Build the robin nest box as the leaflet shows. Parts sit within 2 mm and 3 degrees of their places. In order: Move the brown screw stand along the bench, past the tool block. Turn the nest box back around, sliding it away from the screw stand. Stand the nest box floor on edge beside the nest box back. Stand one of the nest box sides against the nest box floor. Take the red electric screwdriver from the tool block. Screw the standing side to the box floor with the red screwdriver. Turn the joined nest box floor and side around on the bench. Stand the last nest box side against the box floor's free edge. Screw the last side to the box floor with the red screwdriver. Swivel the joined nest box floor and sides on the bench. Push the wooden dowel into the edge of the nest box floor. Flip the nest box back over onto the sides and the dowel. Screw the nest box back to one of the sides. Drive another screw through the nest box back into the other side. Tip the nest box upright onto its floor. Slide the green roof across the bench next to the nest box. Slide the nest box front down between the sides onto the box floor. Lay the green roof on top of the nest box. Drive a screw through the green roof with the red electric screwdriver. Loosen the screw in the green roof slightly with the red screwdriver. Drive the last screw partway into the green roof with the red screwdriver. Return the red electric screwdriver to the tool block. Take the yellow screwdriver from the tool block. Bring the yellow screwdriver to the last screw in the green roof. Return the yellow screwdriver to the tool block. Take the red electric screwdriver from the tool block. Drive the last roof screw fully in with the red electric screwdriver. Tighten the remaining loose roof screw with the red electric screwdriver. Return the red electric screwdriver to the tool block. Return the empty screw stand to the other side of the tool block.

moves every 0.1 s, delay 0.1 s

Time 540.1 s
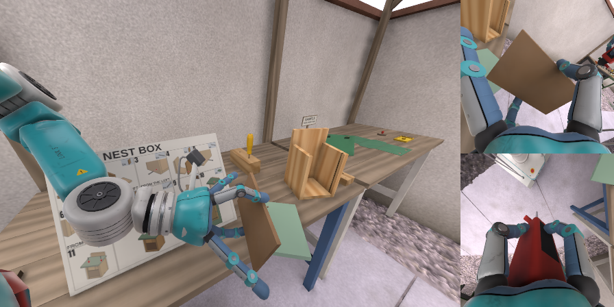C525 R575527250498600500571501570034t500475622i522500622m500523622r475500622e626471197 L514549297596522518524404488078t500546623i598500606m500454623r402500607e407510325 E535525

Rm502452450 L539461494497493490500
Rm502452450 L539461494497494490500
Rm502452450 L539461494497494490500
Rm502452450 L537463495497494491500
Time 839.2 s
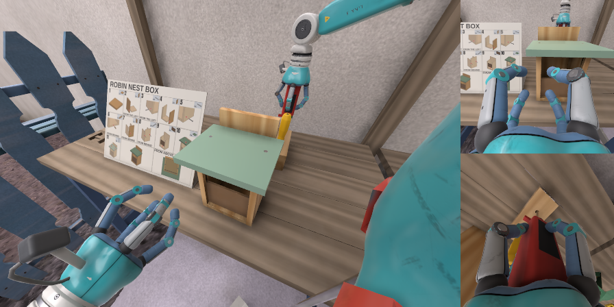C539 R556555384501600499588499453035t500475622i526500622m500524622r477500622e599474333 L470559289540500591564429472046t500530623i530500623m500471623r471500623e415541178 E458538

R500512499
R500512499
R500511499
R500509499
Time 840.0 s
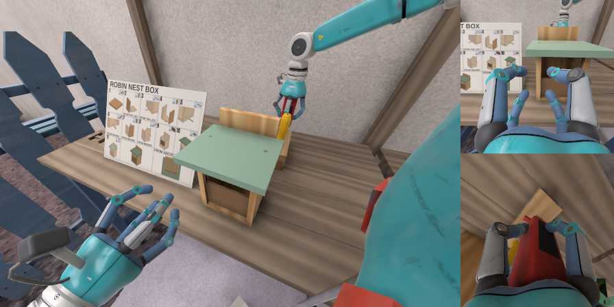C539 R556563384501600499588499453035t500475622i526500622m500524622r477500622e598478334 L470559289540500591564429472046t500530623i530500623m500471623r471500623e415541178 E458538

R500498499
R500500499
R500502499
R501502500
R501502500
R501503499
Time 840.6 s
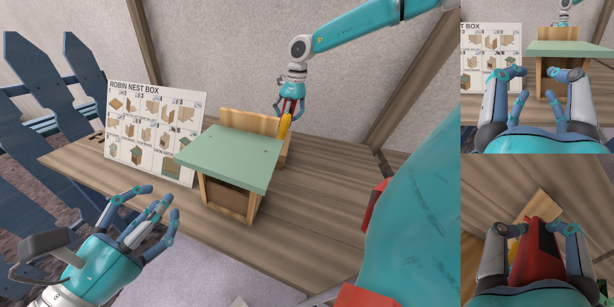C539 R556565384501600499588499453035t500475622i526500622m500524622r477500622e597479334 L470559289540500591564429472046t500530623i530500623m500471623r471500623e415541178 E458538

R501505499
R500498500
hold
hold
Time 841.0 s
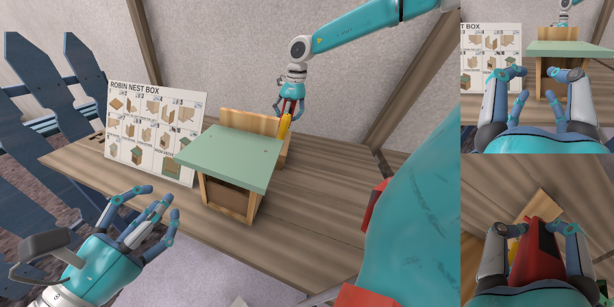C539 R556565384501600499588499453035t500475622i526500622m500524622r477500622e597479334 L470559289540500591564429472046t500530623i530500623m500471623r471500623e415541178 E458538

R501498499
hold
hold
R501499499t500524486i465500478m500466478r534500478
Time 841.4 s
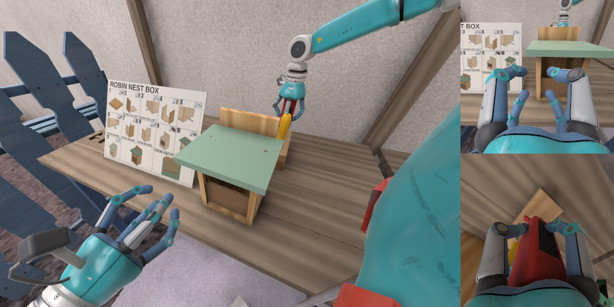C539 R556565384500600499588499453035t500475622i526500622m500524622r477500622e597479334 L470559289540500591564429472046t500530623i530500623m500471623r471500623e415541178 E458538

Rt500502499i496500499m500496499r504500499
Rt500499500i501500500m500501500r499500500
Rt500498500i502500500m500502500r498500500
Rt500498500i502500500m500502500r498500500
Rt500493500i506500500m500508500r491500500
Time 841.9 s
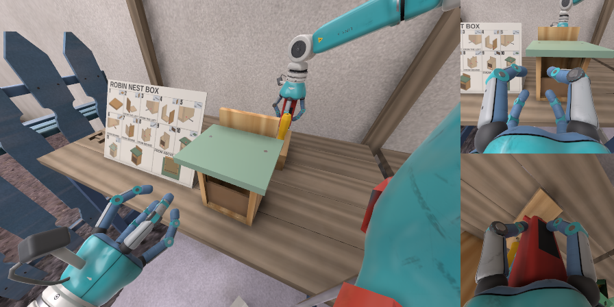C539 R556565384501600499588499453042t500471622i529500623m500527622r474500623e597479334 L470559289540500591564429472046t500530623i530500623m500471623r471500623e415541178 E458538

Rt500488500i511500500m500513500r485500500
Rt500491500r488500500
Rt500495500r493500500
Rt500499501m500503500
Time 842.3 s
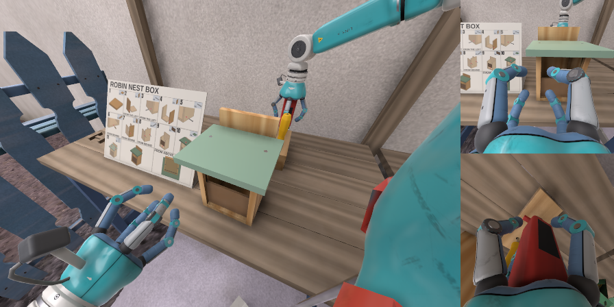C539 R556565384501600499588499453064t500461622i539500623m500538623r461500623e597479334 L470559289540500591564429472046t500530623i530500623m500471623r471500623e415541178 E458538

hold
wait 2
Re503510497
Re504517496
R500500500e504517495
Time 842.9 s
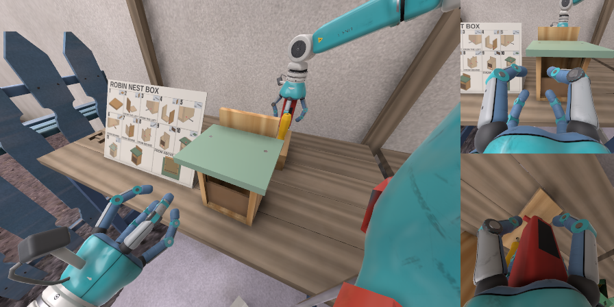C539 R556565384501600499588499453065t500461623i540500623m500539623r461500623e598481334 L470559289540500591564429472046t500530623i530500623m500471623r471500623e415541178 E458538

Re503520494
Re503521493
Re502520494
Re501520494
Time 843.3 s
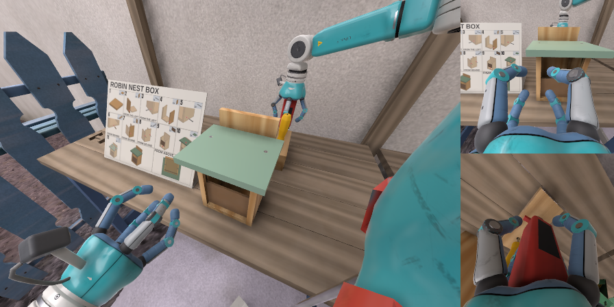C539 R556565384500600499588499453065t500461623i540500623m500539623r461500623e600491331 L470559289540500591564429472046t500530623i530500623m500471623r471500623e415541178 E458538

Re500522493
Re498523493
Re497523492
Re495524492
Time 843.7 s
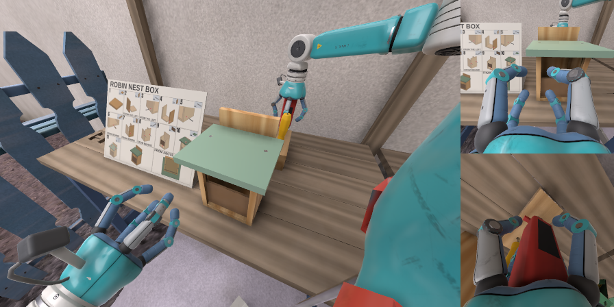C539 R556565384501600499588499453065t500461623i540500623m500539623r461500623e599500328 L470559289540500591564429472046t500530623i530500623m500471623r471500623e415541178 E458538

Re494524492
R500497500t500491500i508500500m500509500r492500500e495517494
R500492500t500483500i517500500m500517500r483500500e498506498
R500483500t500480500i520500500m500520500r480500500e502496501
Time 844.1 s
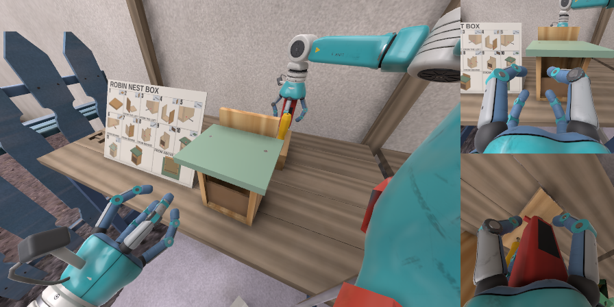C539 R556564384500600499588499452073t500456623i543500623m500543623r457500623e597506326 L470559289540500591564429472046t500530623i530500623m500471623r471500623e415541178 E458538

R500473500e504490503
R500464499m500508500e505486504
R500458499e505482505
R502457498500499500500i501500500e506482504
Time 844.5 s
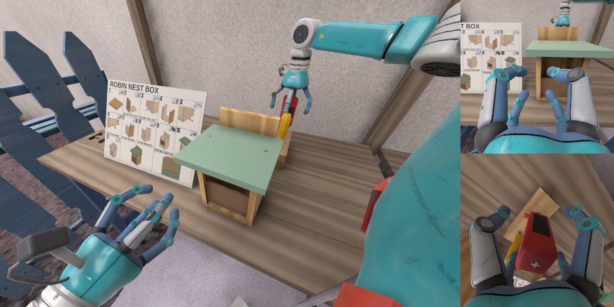C539 R556552384501600499588499452107t500440623i560500623m500560623r440500623e599500327 L470559289540500591564429472046t500530623i530500623m500471623r471500623e415541178 E458538

R505460496500498500500e509481502
R512467491500497500500e518475497
R520476484500495500500e526475490
R529487478500493500500e533479481
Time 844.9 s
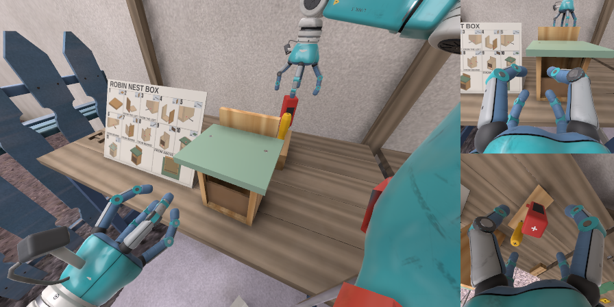C539 R560537382501600499589499455108t500439623i561500623m500561623r440500623e607491326 L470559289540500591564429472046t500530623i530500623m500471623r471500623e415541178 E458538

R537497472500491501500e538484472
R541502469500490501500e539487466
R541505467500489501500e536495462
R538509464499489501500
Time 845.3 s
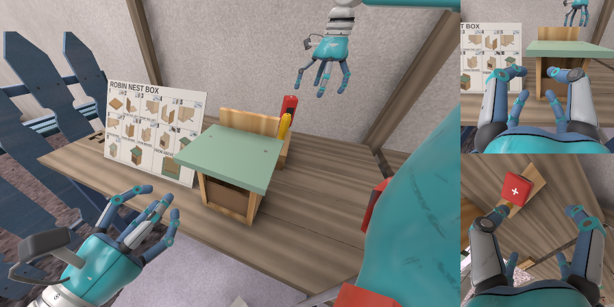C539 R575536370500600500595500468108t500439623i561500623m500561623r440500623e622486311 L470559289540500591564429472046t500530623i530500623m500471623r471500623e415541178 E458538

R534512461498488501500
R529515459497487502500
R525518457496487503500
R521520455495486503500
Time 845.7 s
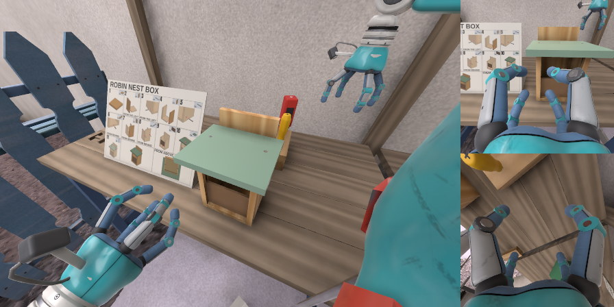C539 R588541352497600497599503486108t500439623i561500623m500561623r440500623e633490293 L470559289540500591564429472046t500530623i530500623m500471623r471500623e415541178 E458538

R519520454495486504500e513512458
R519520454495486504500e510516455
R519521454495486504500
R518522454495486504500
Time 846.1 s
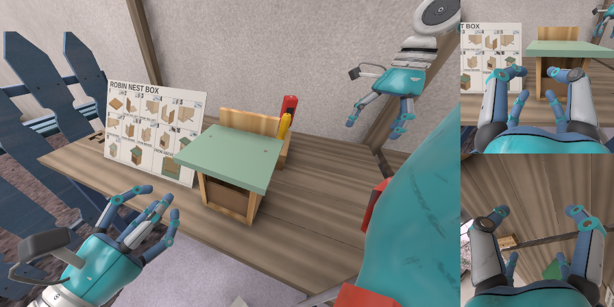C539 R596550332492599489599509506108t500439623i561500623m500561623r440500623e637495274 L470559289540500591564429472046t500530623i530500623m500471623r471500623e415541178 E458538

R518521454495486504500
R516521454495487503500e501506458
R512521454496488503500e496513457
R505521454497491503500e491518455
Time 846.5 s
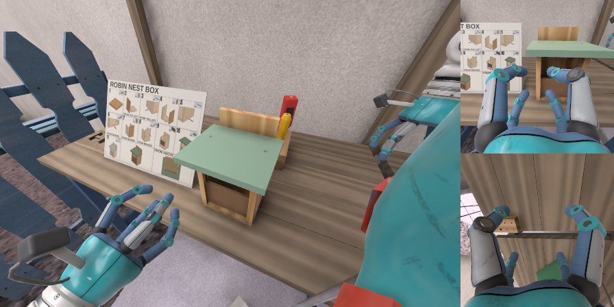C539 R603560312489597480596515525108t500439623i561500623m500561623r440500623e638497256 L470559289540500591564429472046t500530623i530500623m500471623r471500623e415541178 E458538

R499521453498495502500e487517455
R494522453499497500500e489506458
R491522453e483509455
R489520456e478513454
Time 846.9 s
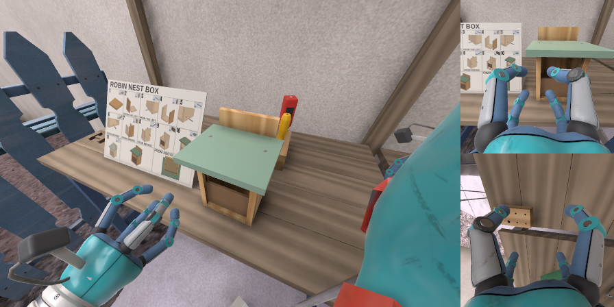C539 R602570292489597477593518532108t500439623i561500623m500561623r440500623e631502236 L470559289540500591564429472046t500530623i530500623m500471623r471500623e415541179 E458538

R490517461e477511459
R493513470e478509467
R495509480e482508477
R496505489e490504488
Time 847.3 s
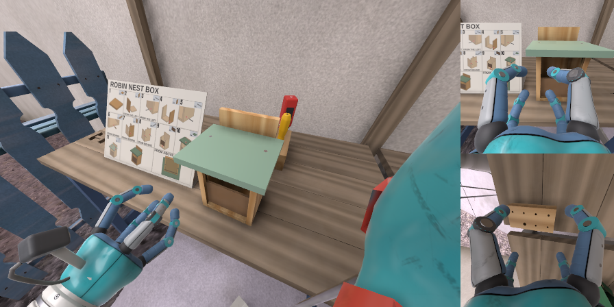C539 R598576278489597477593518532108t500439623i561500623m500561623r440500623e624505224 L470559289540500591564429472046t500530623i530500623m500471623r471500623e415541179 E458538

R499502495e497500496
Re499500499
hold
hold
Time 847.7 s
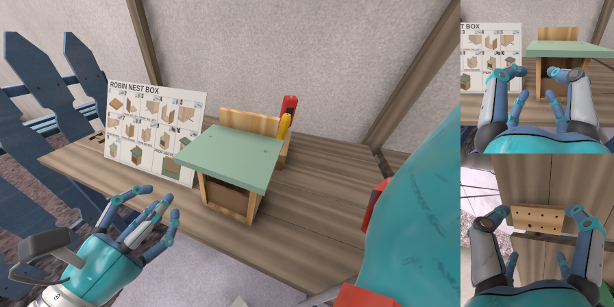C539 R597578275489597477593518532108t500439623i561500623m500561623r440500623e621506220 L470559289540500591564429472046t500530623i530500623m500471623r471500623e415541178 E458538

hold
hold
R500499501
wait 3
R499502499502500500500
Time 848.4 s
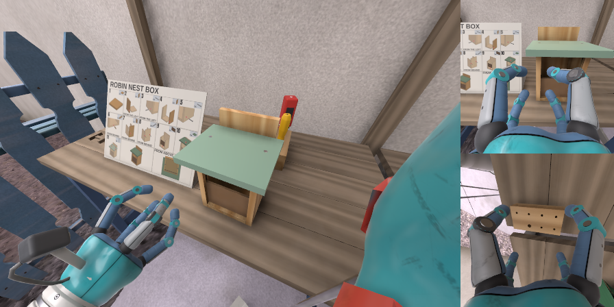C539 R597578275489597477593518532108t500439623i561500623m500561623r440500623e621507220 L470559289540500591564429472046t500530623i530500623m500471623r471500623e415541178 E458538

R498507497504500499500
R498514495506501497500
R497519494508501496500
R497523494508500497500
